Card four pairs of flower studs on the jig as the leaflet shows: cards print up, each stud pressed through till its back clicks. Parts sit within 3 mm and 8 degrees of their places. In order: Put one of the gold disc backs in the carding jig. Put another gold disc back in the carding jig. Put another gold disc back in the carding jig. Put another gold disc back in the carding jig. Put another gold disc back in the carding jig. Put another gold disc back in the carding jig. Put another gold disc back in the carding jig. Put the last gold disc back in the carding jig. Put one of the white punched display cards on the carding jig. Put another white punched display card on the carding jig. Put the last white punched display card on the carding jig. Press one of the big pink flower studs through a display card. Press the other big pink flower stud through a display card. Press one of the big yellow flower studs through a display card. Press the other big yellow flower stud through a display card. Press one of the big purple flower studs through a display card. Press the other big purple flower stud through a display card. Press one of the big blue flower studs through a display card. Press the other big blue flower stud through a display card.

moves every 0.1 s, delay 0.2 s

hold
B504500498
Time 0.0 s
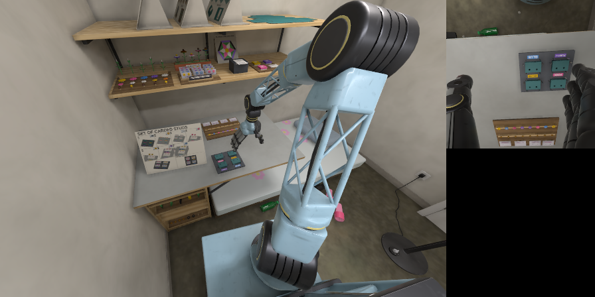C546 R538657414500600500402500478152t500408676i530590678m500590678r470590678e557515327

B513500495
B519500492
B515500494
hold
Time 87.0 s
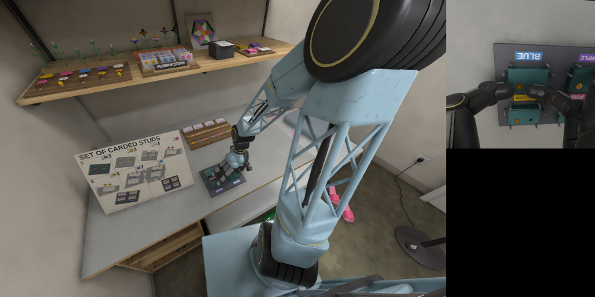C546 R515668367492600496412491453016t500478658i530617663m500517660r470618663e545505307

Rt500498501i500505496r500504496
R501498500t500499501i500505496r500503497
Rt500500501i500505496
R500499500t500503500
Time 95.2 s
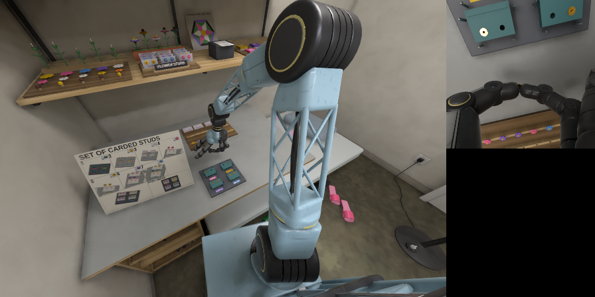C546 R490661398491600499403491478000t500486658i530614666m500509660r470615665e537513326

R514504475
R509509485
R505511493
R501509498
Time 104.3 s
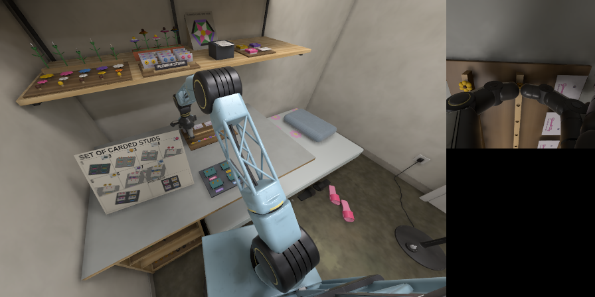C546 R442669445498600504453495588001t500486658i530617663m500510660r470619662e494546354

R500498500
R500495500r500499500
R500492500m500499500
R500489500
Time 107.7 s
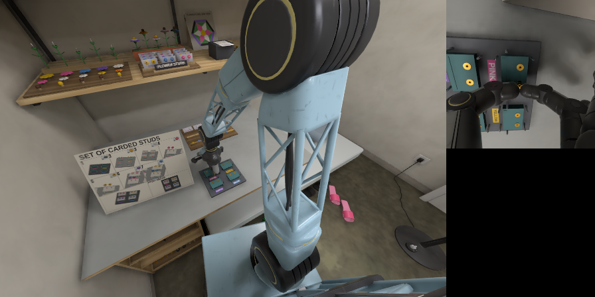C546 R483666373496600507453492588000t500486658i530616664m500509660r470614666e522506306

R500504500
R500502499r500505496
R500500500t500501500
hold
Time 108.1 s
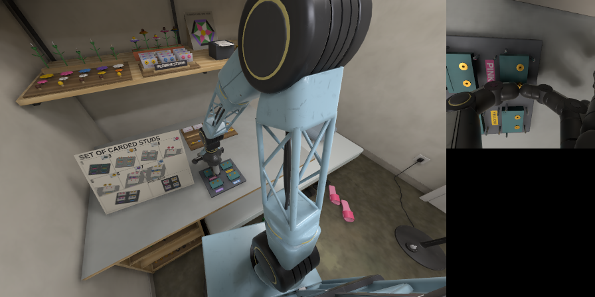C546 R484668374496600508453491588000t500486658i530616664m500509660r470614666e522507307

hold
hold
Rm500498499
hold
hold
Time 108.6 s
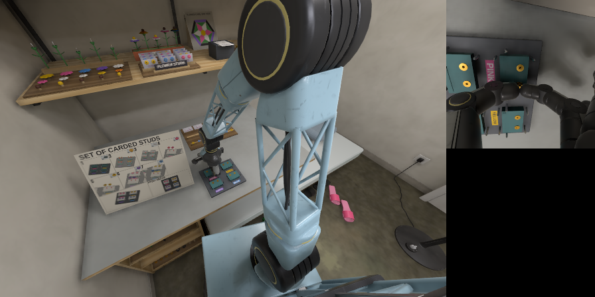C546 R484668374496600508453491588000t500486658i530616664m500509660r470616664e522507307

hold
hold
R501501500
R501502500
R500500500
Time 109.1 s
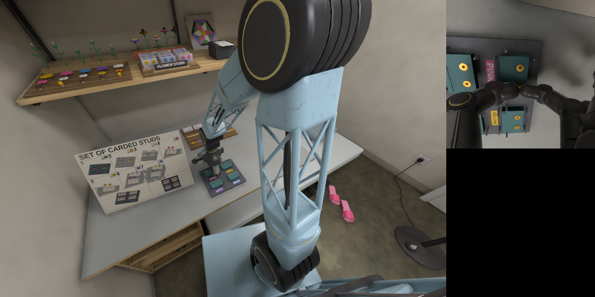C546 R484668374496600508453491588000t500486658i530616664m500509660r470616664e522507307

hold
hold
hold
hold
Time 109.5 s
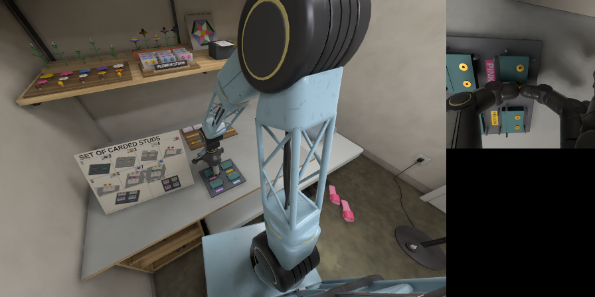C546 R484668374496600508453491588000t500486658i530616664m500509660r470616664e522507307

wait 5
R501502500
hold
R500500500
hold
hold
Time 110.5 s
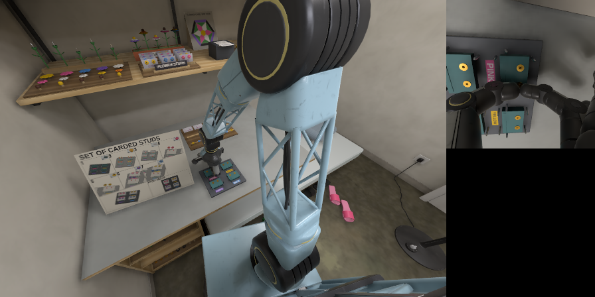C546 R484668374496600508453491588000t500487658i530616664m500509660r470616664e522507308

hold
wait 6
R501502500
hold
R500500500
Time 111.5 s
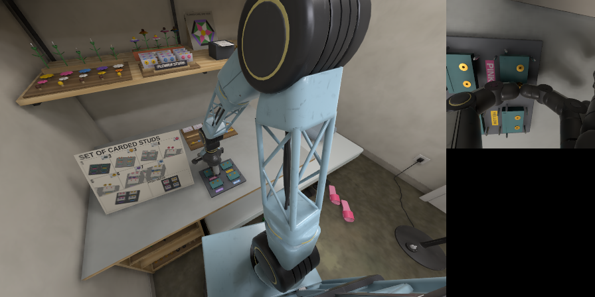C546 R484668374496600508453491588000t500486658i530616664m500509660r470616664e522507308

hold
hold
hold
hold
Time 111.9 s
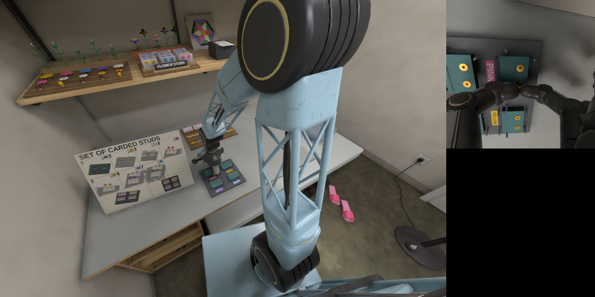C546 R484668374496600508453491588000t500486658i530616664m500509660r470616664e522507307

hold
Rm500499500
Rr500501499
Rt500499500m500501500r500501500
hold
Rt500498500m500502500r500501499
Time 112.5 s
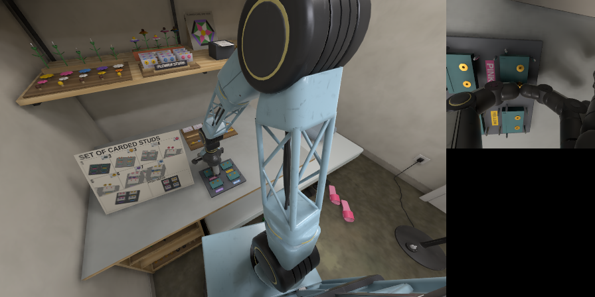C546 R484668374496600508453491588000t500486658i530616664m500509660r470615665e522507307

R501500500t500498500
Rt500496500m500503500r500498501
Rt500492501i500502498m500507500r500502498
Rt500492500i500505496r500506495
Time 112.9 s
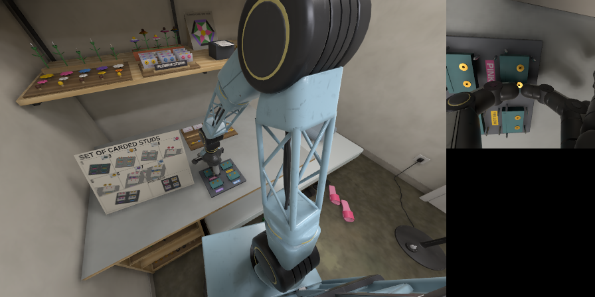C546 R484668374496600508453491588002t500485658i530616664m500511660r470616664e522507307

Ri500507495r500508493
Rt500495500i500506495r500507494
Ri500504497m500501500
Rr500503498
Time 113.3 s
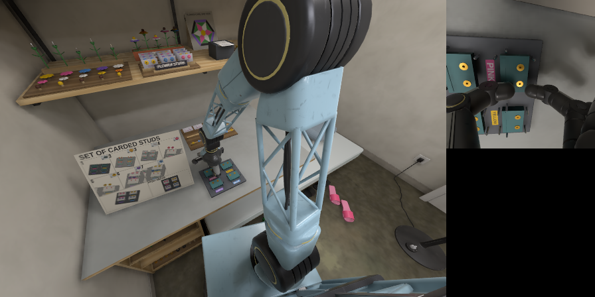C546 R484668374496600508453491588015t500479657i530622659m500517660r470621660e522507307

R500499500t500498501i500504496
R500498500t500499502i500502498
Rt500500501
Rt500503500i500503497
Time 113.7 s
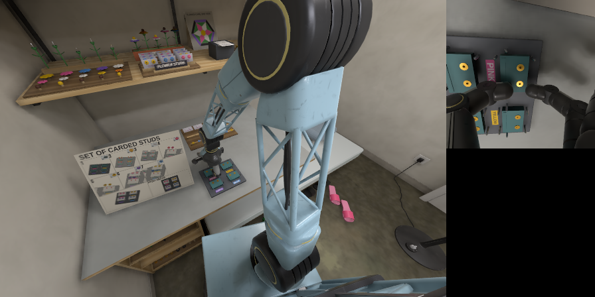C546 R484667373496600508453491588017t500476657i530623658m500517660r470625657e522507307

Rt500504500
hold
R500499500
R500495500t500501500
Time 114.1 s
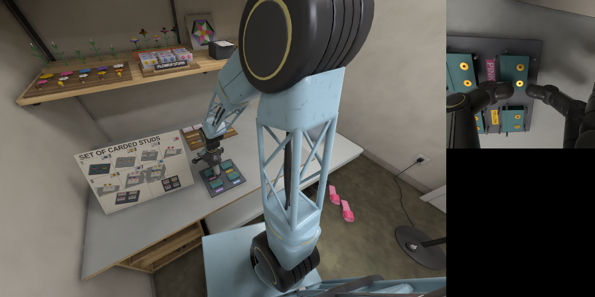C546 R484667374496600508453491588015t500479658i530622659m500517660r470625657e522507307

R500490501t500499500m500502500
R499486508t500495500m500506500
R498485518499500500500t500492500m500509500
R497491531t500489500m500511500
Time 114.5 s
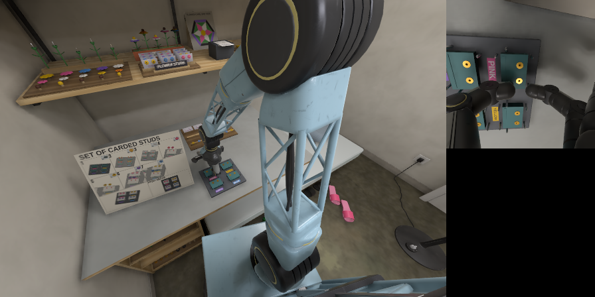C546 R484664374496600508453491588015t500479658i530622659m500518660r470625657e523506306

R496499542499501499500t500488500m500512500
R492503548499501499500t500490500m500509500
R487504550499501499500t500493500m500506500
R482502550499501500500
